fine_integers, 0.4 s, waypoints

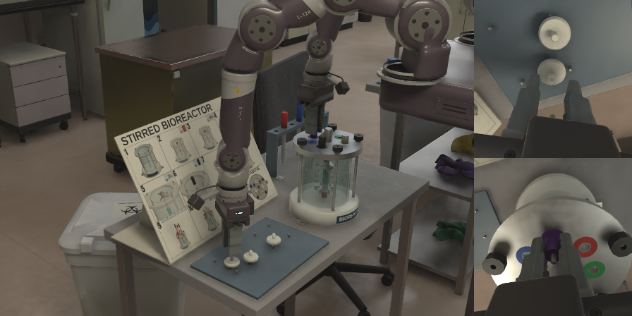R 386 23 227, 0 0 -100, 0 -100 0, 17. L 332 411 70, 1 1 -100, -86 51 0, 29. Base. Camera -426 1274 782, 60 -69 -40, -76 -65 0
38557,2250,22655,31415,62,75,1695,33233,41086,7045,-15559,27189,12,2900,0,0,0

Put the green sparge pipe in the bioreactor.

38571,2326,22563,31379,158,4,3195,33288,41120,7053,-15563,27195,20,2900,-11,58,4
